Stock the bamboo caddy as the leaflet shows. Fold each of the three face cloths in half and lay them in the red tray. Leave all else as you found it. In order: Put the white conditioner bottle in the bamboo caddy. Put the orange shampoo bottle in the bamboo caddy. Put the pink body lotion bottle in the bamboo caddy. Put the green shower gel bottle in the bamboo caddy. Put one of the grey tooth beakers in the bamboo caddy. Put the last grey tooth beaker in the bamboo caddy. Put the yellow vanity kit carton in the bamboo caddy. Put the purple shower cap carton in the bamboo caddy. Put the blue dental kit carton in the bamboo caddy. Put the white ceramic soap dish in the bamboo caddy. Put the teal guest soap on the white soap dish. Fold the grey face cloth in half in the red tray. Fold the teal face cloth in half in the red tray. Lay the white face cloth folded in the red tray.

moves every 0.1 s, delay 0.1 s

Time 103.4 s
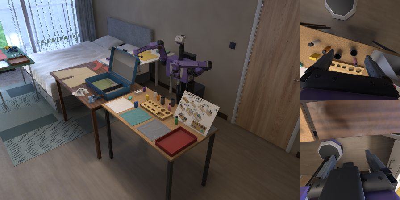C531 R455800961500600500428500569094e529714937 L568785823500600500573500431094e652733829

hold
R500498500 L500498500
R500492500e500492500 L500492500e500492500
R500483500e500483500 L500483500e500483500
R500473500e501475500 L500473500e500474501
R500468500e502472501 L500468500e500471501
R500467500e502471501 L500467500e500470502
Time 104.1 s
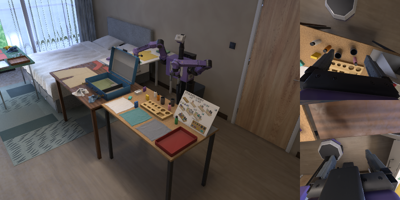C531 R455796961500600500428500569094e529709938 L568780823500600500573500431094e652729829

R500470500e501472501 L500470500e500472501
R500472500e500473500 L500472500e500472500
R500473500e500473500 L500473500e500473500
R500473500e500473500 L500474500e500473500
R500474500e500473500 L500474500e500474500
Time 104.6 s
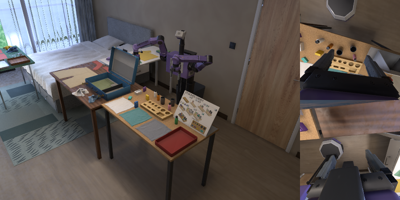C531 R455783961500600500428500569094e530698938 L568768823500600500572500431094e652718829

R500478500e498474499 L500478501e501475498
R500486500e497480499 L500485501e501481498
hold
R500498500
hold
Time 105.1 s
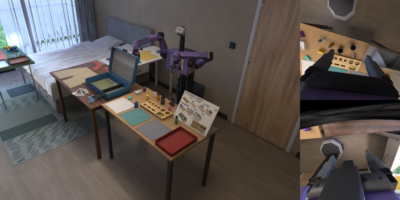C531 R455776961500600500428500569094e529689938 L568760823500600500573500431094e652709829

hold
hold
R501499501
B501500500
R502500502 B502500500
R503500503 L500500499 B504500500
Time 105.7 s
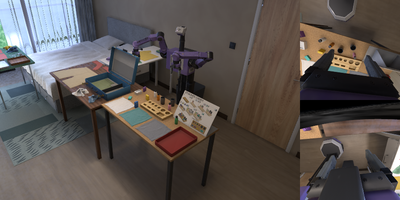C531 R455775961500600500428500569094e529689938 L568760823500600500573500431094e652708829

R504500504 B505500500
R505500505 B507500500
R506500507 B508500500
R507500508 B509500500
R509500509 B510500500
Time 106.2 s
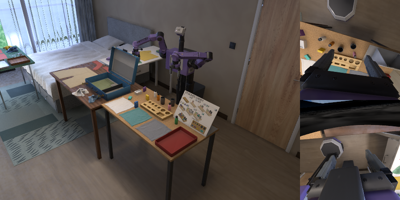C531 R455775960500600500428500569094e528688936 L566760821500600500573500431094e650708826

R510500511 B512500500
R511499512 B513500500
R511500512 L500500500 B514500500
R512500513 B514500500
R513500514e507498501 B515500500
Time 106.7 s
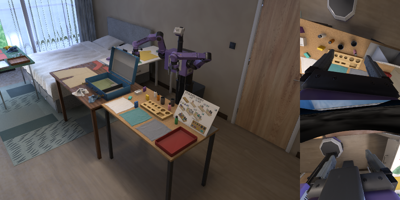C531 R454775960500600500428500569094e526687933 L562760816500600500573500431094e645708822

R514499515e507498500 B516500500
R515499515 B517500500
R515500515 B517500500
R515500515 B517500500
R515500516 B517500500
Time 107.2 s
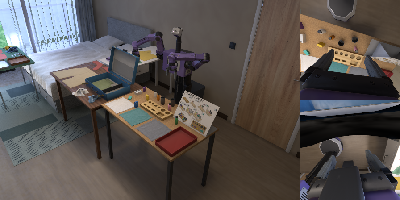C531 R454775960500600500428500569094e524686928 L556760810500600500573500431094e639708816

R515500516 B517500500
R515500516 B517500500
R515500516 B517500500
R515500515 B517500500
R515500515 B516500500
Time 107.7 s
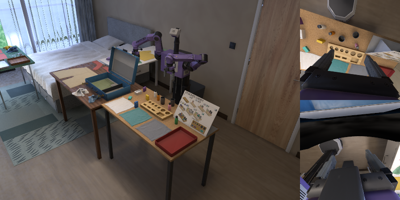C531 R454775960500600500428500569094e521684923 L550760804500600500573500431094e633708809

R514500515e506499501 B516500500
R514500515 B515500500
R513500514 B514500500
R512500512 B513500500
R512500512 B513500500
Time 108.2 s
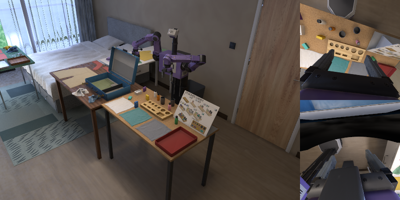C531 R454775960500600500428500569094e518684919 L544760798500600500573500431094e628708803

R511500511 B511500500
R509500510 B510500500
R508500509 B509500501
R507500508 B508500501
R506500506 B506500500
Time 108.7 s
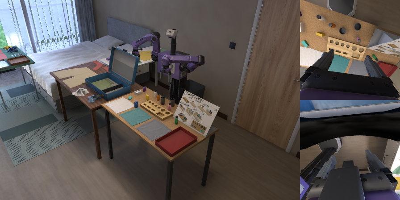C531 R454775960500600500427500569094e515683916 L540760794500600500573500431094e624708799

R505500505 B504500500
R504499504 B503500500
hold
hold
hold
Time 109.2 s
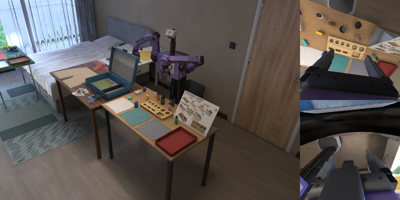C531 R454775960500600500427500569094e515683915 L539760792500600500573500431094e622708798

L499502503500502500500
L498506507500505500497
L496510512500510500500
L494514517500513500497
L492517522500517500500
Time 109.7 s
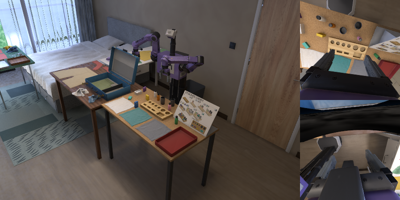C531 R455775960500600500427500569094e515683915 L538762794500600500568500427089e622709797

L490520525500520500500
L490523528500522500500
L490524529500522500495e486508492
L490524529500522500500
L490523528500523500497
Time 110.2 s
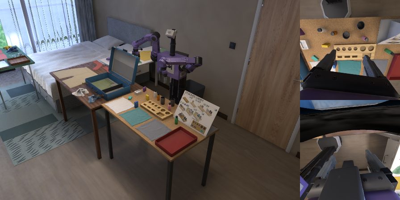C531 R454775960500600500427500569094e515683915 L534770805500600500545499411084e618710795

L489523529501523500500
L489523528501523501500
L490524529501522501500
L490524529500522501495
L490524529500522500500e476508494
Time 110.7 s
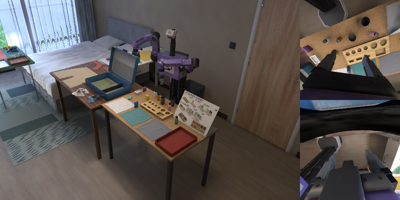C531 R454775960500600500427500569094e515683915 L530780816500600500514500401076e610712793

L490523529500523500500
L490523529500523500500
L489523529500523500495
L489524529500523500500
L490524529501523500497
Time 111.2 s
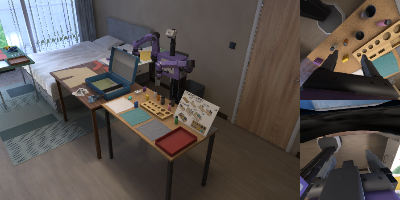C531 R454775960500600500427500569094e515683915 L525790828500600499482499402071e599715791

L490524528501522501500e472514498
L490523528501522501500e470515500
L490523529500522501500e469516501
L490524529500523500495
L490525529500523500500
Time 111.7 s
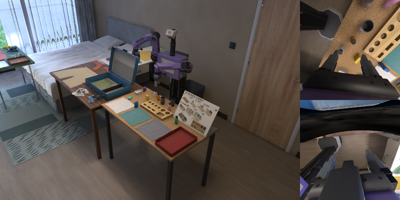C531 R455775960500600500427500569094e515683915 L521799840500600500452500412063e587720791

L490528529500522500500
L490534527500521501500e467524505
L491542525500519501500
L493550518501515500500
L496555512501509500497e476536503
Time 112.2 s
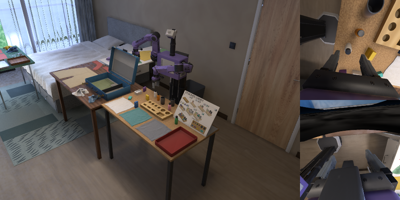C531 R454775960500600500427500569094e515683915 L517813851500600499428500431063e573728794

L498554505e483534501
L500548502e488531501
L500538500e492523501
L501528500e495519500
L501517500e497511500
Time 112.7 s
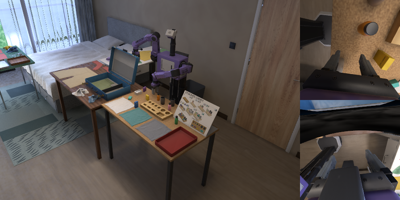C531 R454775960500600500427500569094e515683915 L516832853500600500424501435060e565741795

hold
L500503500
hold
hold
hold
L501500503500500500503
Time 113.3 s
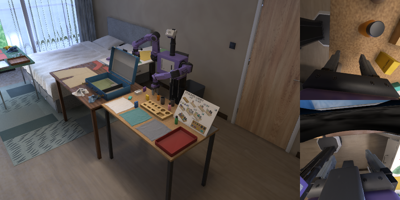C531 R454775960500600500427500569094e515682915 L516836853500600500424500435060e564744795

L503500507500500500506
L504500514
L505500519500501500503
L504500525
L502500528499500501496
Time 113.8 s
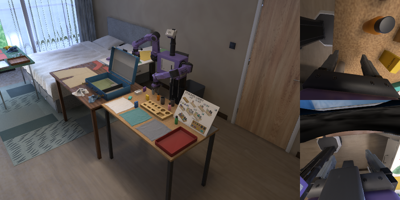C531 R454775960500600500427500569094e515682915 L518836857500600500424500435069e562743796

L496500530e479503518
L489500529500500500497
L485500525
L484499521
L487499516
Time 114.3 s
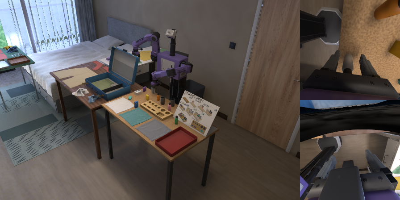C531 R454775960500600500428500569094e515683915 L515836868500600500424500435062e554744803

L489499512
L494500508
L497500504
hold
hold
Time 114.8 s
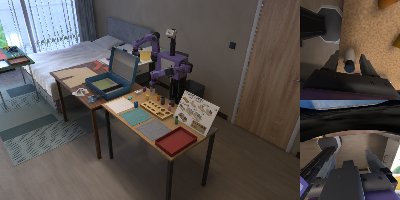C531 R454775960500600500427500569094e515683915 L511836873500600500424500435062e550744808

hold
L500500500500500500497
hold
L500500500500500500497
L500500500500500500497
L500500500500500500497
L500500500500500500497
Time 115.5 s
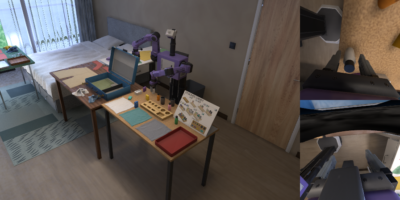C531 R454775960500600500427500569094e515683915 L511836873500600500424500435056e550744808

L500500500500500500497
L500500500500500500497
L500500500500500500497
L500500500500500500497
L501500500500500500497
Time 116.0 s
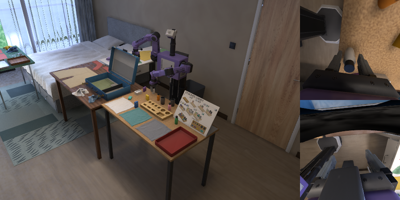C531 R454775960500600500427500569094e515683915 L511836873500600500424500435048e550744808

L501500500500500500497
L500500500500500500497
L500500500500500500497
L500499500500500500497
L500499500500500500497
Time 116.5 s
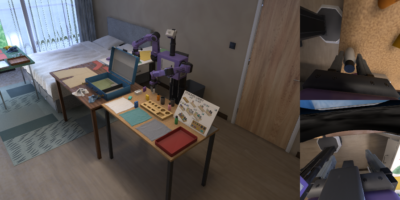C531 R454775960500600500427500569094e515683915 L511836873500600500424500435041e550744808

L500500500500500501497
L500500500500500501497
L500500500500500500497e501504498
L500500500500500500497
L500500500500500500497
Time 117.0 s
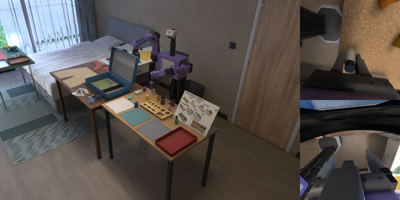C531 R454775960500600500427500569094e515683915 L511836873499600500424499435033e550744808

L500500500500500500497
hold
hold
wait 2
L500493500
L501486500
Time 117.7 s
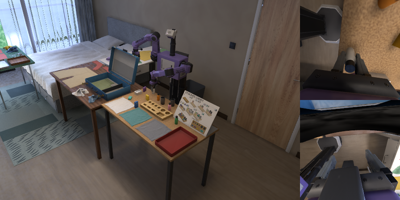C531 R454775960500600500427500569094e515683915 L511835873500600500424500435031e550745807

L501474500
L501465499e507479497
L500456495e511476494
L500452487e517474490
L500459473e524478483
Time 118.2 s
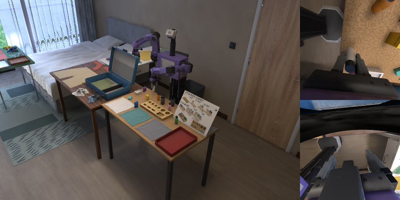C531 R454775960500600500427500569094e515683915 L511823872500600500424500435031e553739806

L499471458e530487477
L499484447e534496473
L499493442e536503472
L500498440e536506474
L499500440e536507476
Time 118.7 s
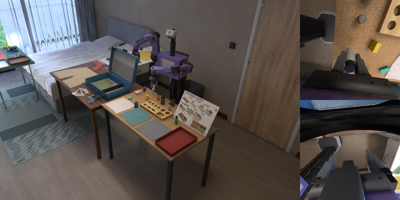C531 R454775960500600500427500569094e515683915 L511814854500600500424500435031e565733797

L499500439e535507479
L499500439e533508482
L500500439e531508485
L500500439e529509487
L500500440e527508489
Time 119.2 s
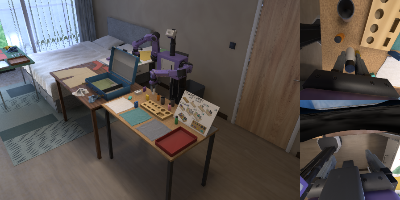C531 R454775960500600500427500569094e515683915 L510814829500600500424500435031e579737788

L499500440e523509491
L499505441e519509493
L499511444e515513494
L499521456e507516496
L499529470e503518497
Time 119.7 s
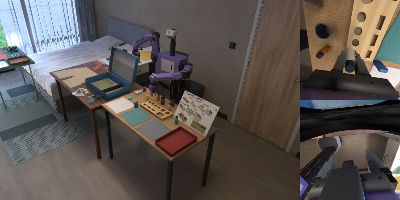C531 R454775960500600500427500569094e515683915 L510816805500600500424500435031e588741784

L500530485e498516499
L500526494e499514499
L500516499
hold
hold
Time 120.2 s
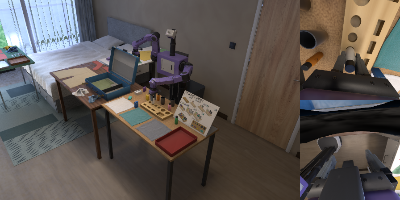C531 R454775960500600500427500569094e515683915 L510826800500600500424500435031e589747783

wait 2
L500500500
L500502500
L500504500
L500506501
L500506501
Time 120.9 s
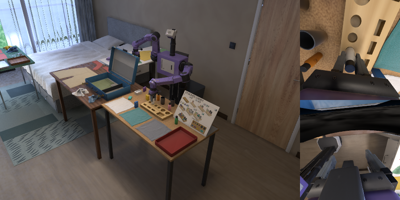C531 R454775960500600500427500569094e515683915 L510827800500600500424500435031e589747783

L500507500
L500507500
L500507500
L500506500
L500506500
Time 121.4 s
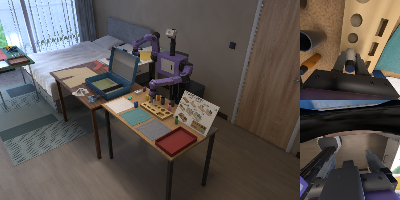C531 R454775960500600500427500569094e515683915 L510830800500600500424500435031e588749784

L500507500
L500507500
L500507500
L500507500
L500506500
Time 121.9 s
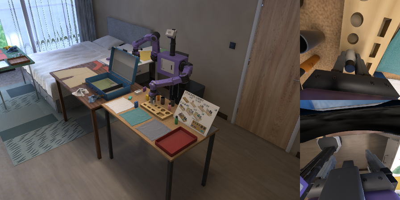C531 R454775960500600500427500569094e515683915 L510833800500600500424500435031e587750784

hold
hold
hold
L500500500
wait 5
L500500500500500500524
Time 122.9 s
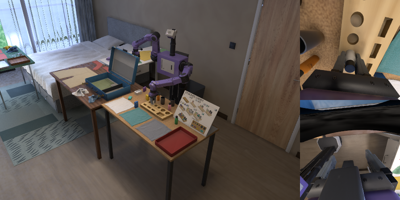C531 R454775960500600500427500569094e515683915 L510834800500600500424500435031e587750784

hold
hold
hold
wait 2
L500494500
L500486500
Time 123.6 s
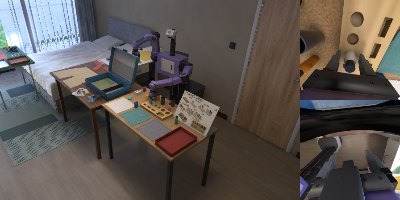C531 R454775960500600500427500569094e515683915 L510834800500600500424500435055e587750784

L500475500
L501466501
L501456503500499499500e507479500
L503451507
L508457519
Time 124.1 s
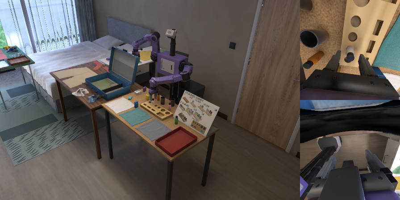C531 R454775960500600500427500569094e515683915 L510822800500600500424500435055e589745784

L515469532500500499503
L520483544e507485501
L523493550e504489501
L524498553e500491502
L524501553e498491502
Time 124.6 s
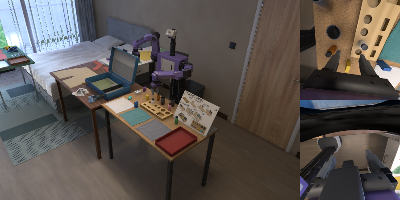C531 R454775960500600500427500569094e515683915 L516811815500600499424500435058e591737784

L523509550e493497502
L520519545
L514534531500500500503
L508546517e487522499
L504549507e488528499
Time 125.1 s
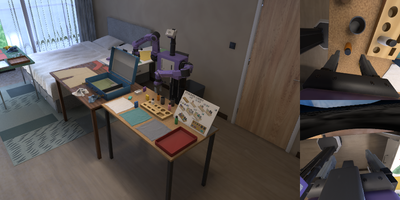C531 R455775960500600500427500569094e515682915 L524818832501600499424500435061e588736785

L502546502e492528498
L501536501
L501528500
L500517500
hold
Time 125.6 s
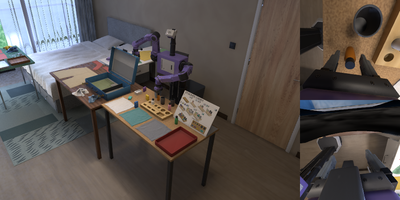C531 R454775960500600500427500569094e515682915 L525834833501600499424500434061e584746785

hold
hold
hold
L500499500500500500497
hold
L500500500500500500497
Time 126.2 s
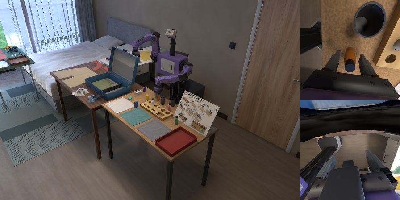C531 R454775960500600500427500569094e515682915 L525836833500600499424500435058e584747785

hold
L500500500500500500497
hold
L500500500500500500497
hold
